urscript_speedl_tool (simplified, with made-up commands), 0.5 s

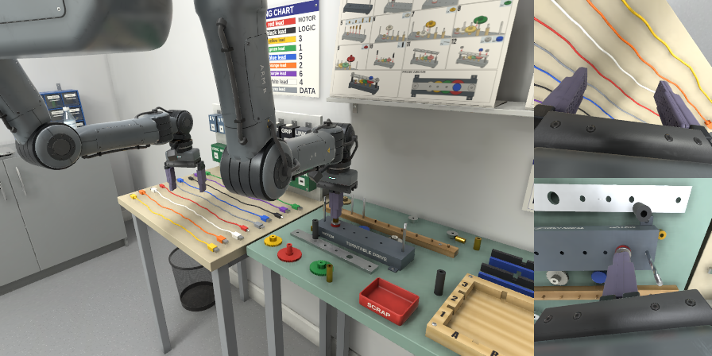R 164 412 813, 0 100 0, -80 0 60, 0. L -274 385 991, 0 100 0, -97 0 25, 94. Base. Camera 1261, -2 35 94, 100 5 0

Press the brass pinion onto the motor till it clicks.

right: speedl(in_tool([0.000, 0.000, 0.013, 0.00, 0.00, 0.00]), a=5)
right: rq_move(255)
left: speedl(in_tool([0.000, 0.000, 0.000, 0.00, 0.00, 0.00]), a=5)
left: rq_move(0)
set_base([0.000, 0.000, 0.000])
